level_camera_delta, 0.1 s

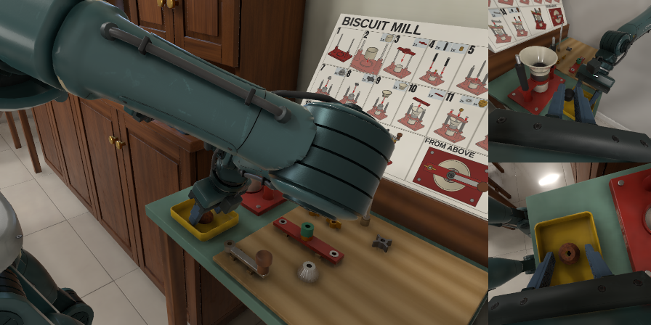R -65 444 604, -34 87 36, 73 0 68, 53. L -116 287 702, 82 42 -38, -42 -1 -91, 17. Base. Camera 466, 2 47 88, 100 -3 0

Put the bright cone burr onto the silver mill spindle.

R500485500 L500500500500500500483 B500500500
